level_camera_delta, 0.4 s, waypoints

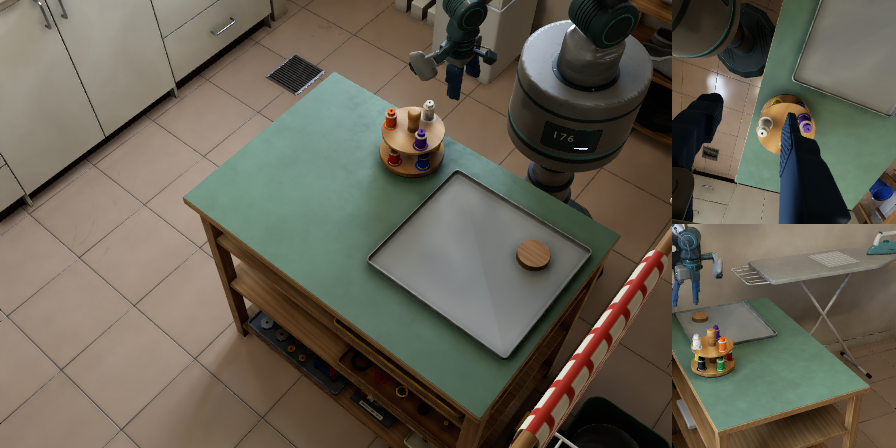R 239 1252 1273, 1 100 0, -62 0 -78, 71. Base. Camera 2331, -3 81 58, 100 4 0

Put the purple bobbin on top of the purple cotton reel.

done
